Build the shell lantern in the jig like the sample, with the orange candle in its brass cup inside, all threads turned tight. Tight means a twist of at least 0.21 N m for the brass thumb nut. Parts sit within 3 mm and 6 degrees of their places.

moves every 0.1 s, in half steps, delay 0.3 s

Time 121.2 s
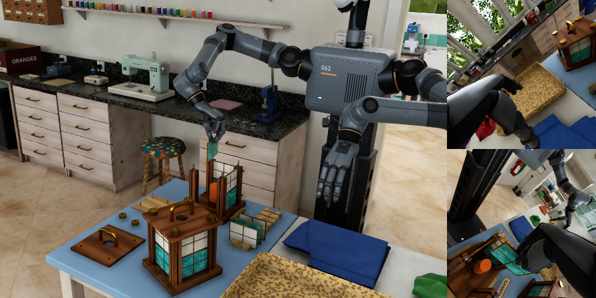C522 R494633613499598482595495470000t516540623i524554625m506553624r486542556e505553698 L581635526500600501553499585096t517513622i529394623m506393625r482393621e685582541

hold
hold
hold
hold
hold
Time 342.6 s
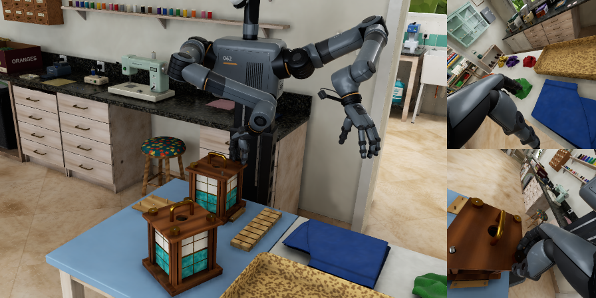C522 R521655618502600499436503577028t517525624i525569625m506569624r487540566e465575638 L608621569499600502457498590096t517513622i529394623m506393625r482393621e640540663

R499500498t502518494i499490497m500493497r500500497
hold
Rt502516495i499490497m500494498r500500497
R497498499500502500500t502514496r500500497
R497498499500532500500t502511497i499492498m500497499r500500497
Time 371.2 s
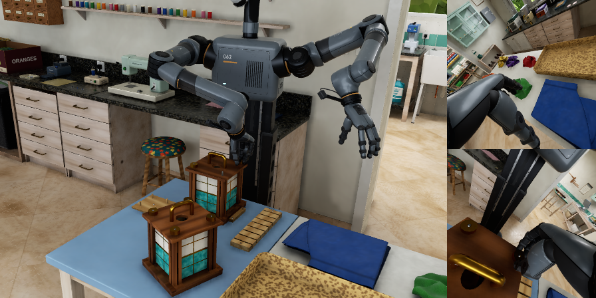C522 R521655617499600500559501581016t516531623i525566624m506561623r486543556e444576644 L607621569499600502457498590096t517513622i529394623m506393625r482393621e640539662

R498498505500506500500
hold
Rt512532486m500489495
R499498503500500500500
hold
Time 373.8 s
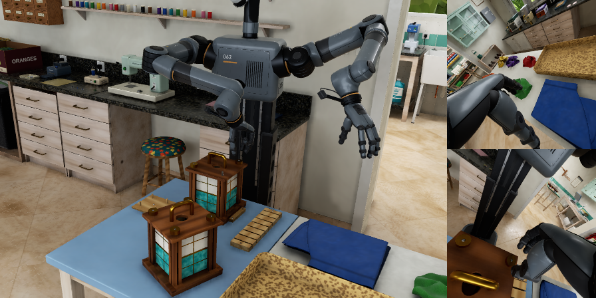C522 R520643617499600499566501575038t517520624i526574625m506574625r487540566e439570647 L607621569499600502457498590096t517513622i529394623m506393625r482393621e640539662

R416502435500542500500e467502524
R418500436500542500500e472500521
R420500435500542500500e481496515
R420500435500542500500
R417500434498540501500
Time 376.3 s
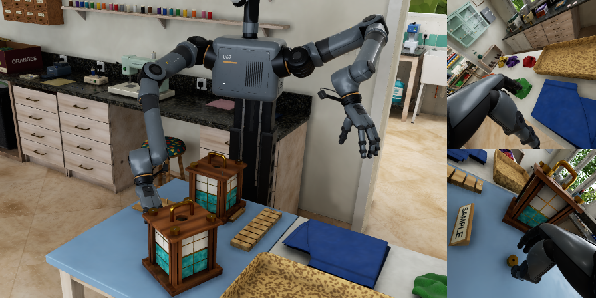C522 R450694562501600502540502409038t517520623i526574625m506574625r487540567e435589651 L607621569499600502457498590096t517513622i529394623m506393625r482393621e640538662

hold
hold
R500500500
hold
hold
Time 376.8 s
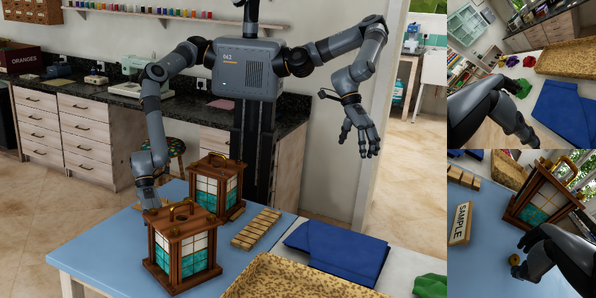C522 R450696562500600502539501408038t517520623i526574625m506574625r487540567e436589651 L607621569499600502457498590096t517513622i529394623m506393625r482393621e640538662

R500514500
R500526500501500502500t500502500i500498500m500497500
R501526502t500505500i500495500m500495500
R500518500m500495500
Rt500504500i500495500m500495500
R498502501t500503500i500495500m500495500
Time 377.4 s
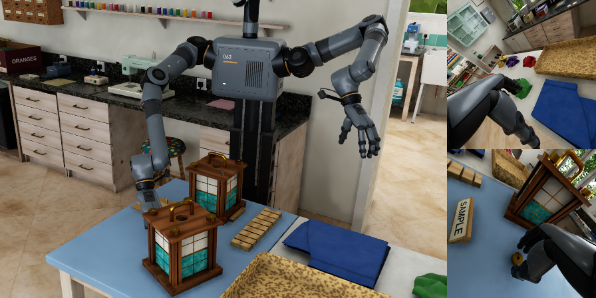C522 R450699562500600502539502408036t517520623i526573625m506573625r487540567e437592651 L607621569499600501457498590096t517513622i529394623m506393625r482393621e640539662

Rt500503500i500495500m500495500
Rt500503500i500495500m500495500
R500500500t500504500i500495500m500495500
Rt500501500i500499500m500499500
Rt501508498i500497499m500497498r500500498
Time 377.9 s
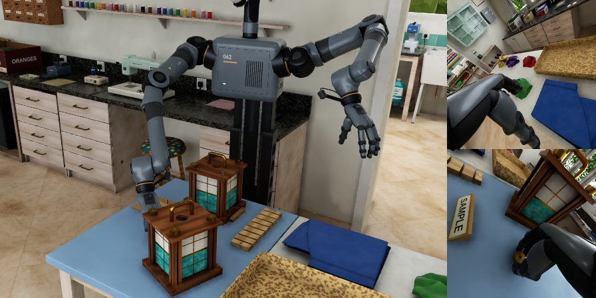C522 R450701563500600502539502408023t517526623i525566625m506565625r487540567e438595652 L607621569499600501457498590096t517513622i529394623m506393625r482393621e640538662

Rt501514496i500495498m500495497r500500497
Rt501516496i499493498m500493497
Rt501515496i499492498m500492497r500500497
R500498500r500500497
R500484500500498500500
R500466500500492500500r500500497
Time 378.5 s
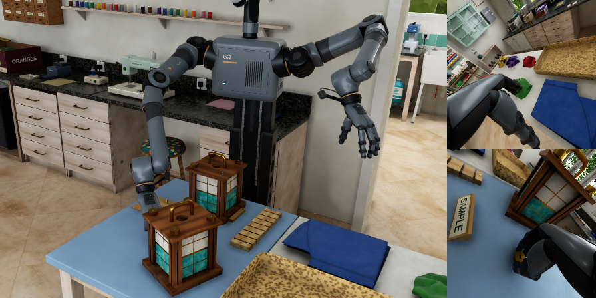C522 R450701563500600502539502408020t517528623i525564625m506564624r487540564e439595652 L607621569499600502457498590096t517513622i529394623m506393625r482393621e640538662

R500440500500478500500e467470509
R500416500500462500500e460466518
R501400502502454499500r500501497
R501394502502452499500
R500394500500450500500
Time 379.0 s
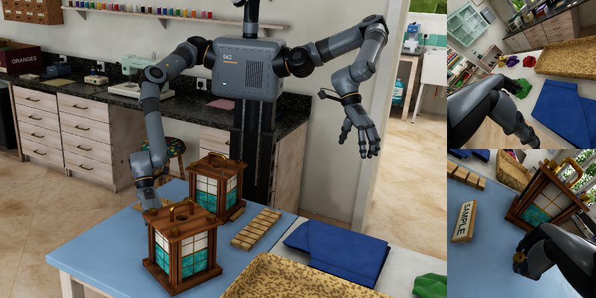C522 R450694562499600502546502411019t517528623i525563625m506564624r487541560e434590653 L607621569499600502457498590096t517513622i529394623m506393625r482393621e640539662

R503396501500450500500e496468495
R509398505502448499500r500501499e506468489
R519402509503444501500e515468484
R538422520503440501500e519476483
R558444531502436499500e522480481
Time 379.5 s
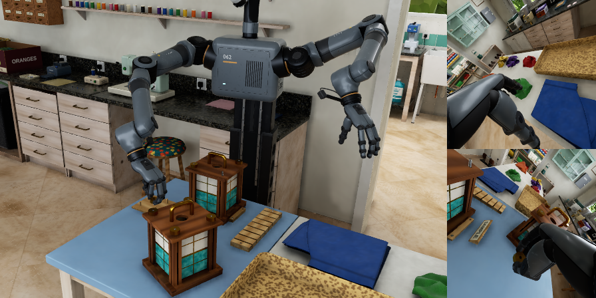C522 R450666563498600501580502441019t517528623i525563625m506564624r487541557e427582655 L607621569499600501457498590096t517513622i529394623m506393625r482393621e640538662

R575468540502436499500
R584484545501438502500
R591496551501438502500
R593498550502440499500
R592498548502440499500e536500477
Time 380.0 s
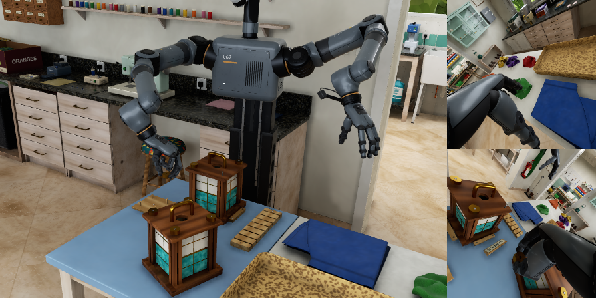C522 R462647569498600500600502494019t517528623i525563625m506564624r486542556e431576652 L607621569499600502457498590096t517513622i529394623m506393625r482393621e640538662

R590500549501440502500e538494478
R590500549501442502500e544498476
R588500548503442501500e549500478
R574502541503450501500
R556506532500464500500
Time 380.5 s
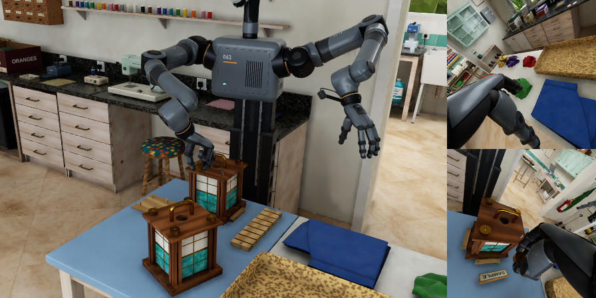C522 R488647582497600498587503550019t517528623i525563625m506564624r486542556e439575647 L607621569499600502457498590096t517513622i529394623m506393625r482393621e640539662

R532510518500480500500
R510512507
R498508501
hold
hold
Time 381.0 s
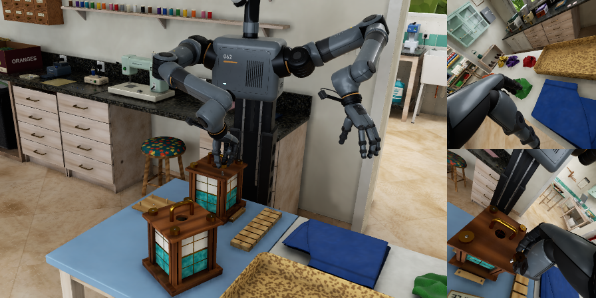C522 R506648592497600497560504580019t517528623i525563625m506564624r486542556e449576642 L608621569499600502457498590096t517513622i529394623m506393625r482393621e640538662

hold
hold
R500502500
R498506501502500499500
R499510503504500498500
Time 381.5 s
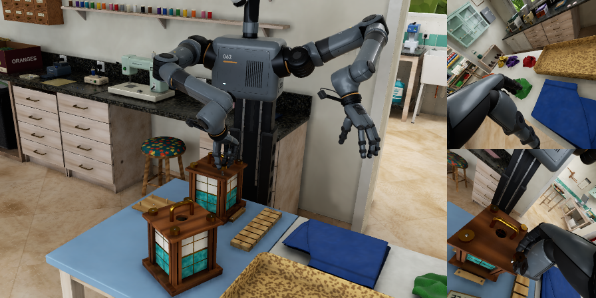C522 R505649592497600498560503580019t517528623i525563625m506564624r486542556e449577642 L607621569499600502457498590096t517513622i529394623m506393625r482393621e640538662

R499510503
R499510503
R500512500
R500512500
R500510500
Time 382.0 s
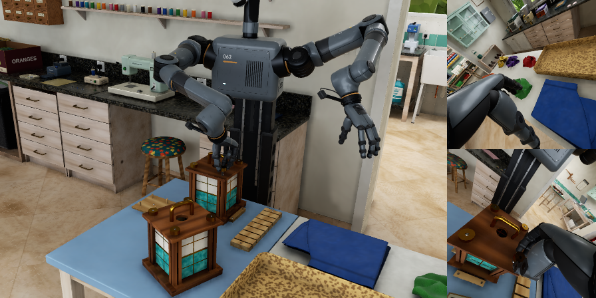C522 R505651592498600499560502580019t517528623i525563625m506564624r486542556e450579642 L607621569499600502457498590096t517513622i529394623m506393625r482393621e640538662

R500510500
R500510500
hold
R500498500
R500500500
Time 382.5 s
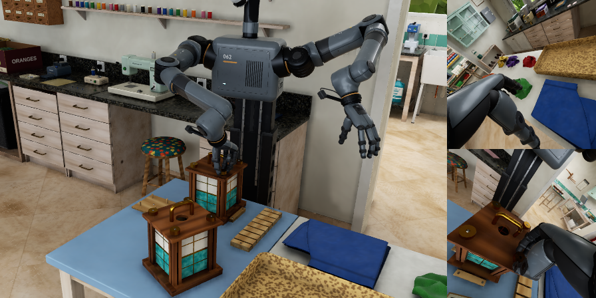C522 R505654592498600499560502580019t517528623i525563625m506563624r486542556e451580642 L607621569499600502457498590096t517513622i529394623m506393625r482393621e640538662

hold
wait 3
R501500502500544500500t502514497m500493498
R501500502500588500500t502512497i500494498m500494498e421490529
R500500500499602498500t502511498m500495499
R500500500499602498500t501510498i500496499m500496499e419472544
